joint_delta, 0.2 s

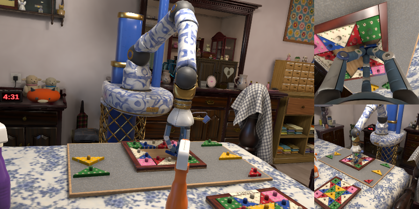R joints -20 51 -24 98 30 37 26, 550 21 59, 1 -1 -100, 70 -72 1, 4, tips 0 -11 146, 8 4 146, -9 4 146. Torso joints 470. Base. Camera 1343 -388 388, -91 36 -20, 35 93 10

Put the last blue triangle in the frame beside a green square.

R502502501499500499499496t500502499i497498498m502498498 B500500500
